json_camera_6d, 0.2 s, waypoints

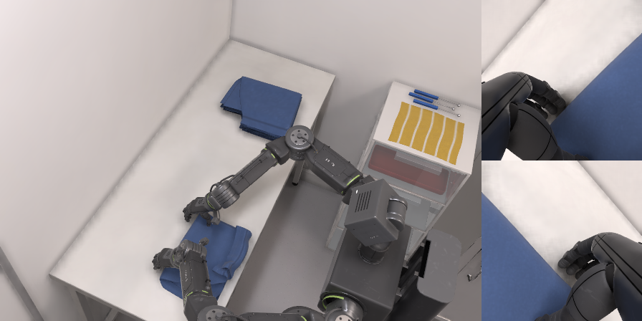R -145 208 1671, -1 66 75, -95 -23 19, 60, tips 12 3 105, 18 76 105, 3 76 105, -10 76 102, -23 75 92. L -219 337 1557, -1 66 75, 87 37 -32, 60, tips 13 -3 104, 18 -76 105, 4 -76 105, -11 -76 102, -23 -78 91. Base. Camera 2268, 9 -63 -77
{"right": {"position": [-0.145, 0.208, 1.671], "rotation": [-0.299, 0.718, -0.629, -0.954, -0.232, 0.190], "gripper": 0.060, "thumb": [0.012, 0.003, 0.105], "index": [0.018, 0.076, 0.105], "middle": [0.003, 0.076, 0.105], "ring": [-0.010, 0.076, 0.102], "little": [-0.023, 0.075, 0.092]}, "left": {"position": [-0.219, 0.337, 1.557], "rotation": [0.494, -0.651, 0.577, 0.869, 0.374, -0.323], "gripper": 0.060, "thumb": [0.013, -0.003, 0.104], "index": [0.018, -0.076, 0.105], "middle": [0.004, -0.076, 0.105], "ring": [-0.011, -0.076, 0.102], "little": [-0.023, -0.078, 0.091]}, "base": [0.000, 0.000, 0.000]}

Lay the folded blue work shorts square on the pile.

{"right": {"position": [-0.145, 0.209, 1.672], "rotation": [-0.300, 0.717, -0.629, -0.954, -0.233, 0.189], "gripper": 0.060, "thumb": [0.013, 0.002, 0.105], "index": [0.018, 0.076, 0.105], "middle": [0.003, 0.076, 0.105], "ring": [-0.011, 0.076, 0.103], "little": [-0.024, 0.077, 0.091]}, "left": {"position": [-0.220, 0.339, 1.557], "rotation": [0.494, -0.651, 0.577, 0.869, 0.375, -0.322], "gripper": 0.060, "thumb": [0.012, -0.003, 0.105], "index": [0.017, -0.077, 0.105], "middle": [0.004, -0.075, 0.105], "ring": [-0.010, -0.076, 0.102], "little": [-0.023, -0.078, 0.091]}, "base": [0.000, 0.000, 0.000]}
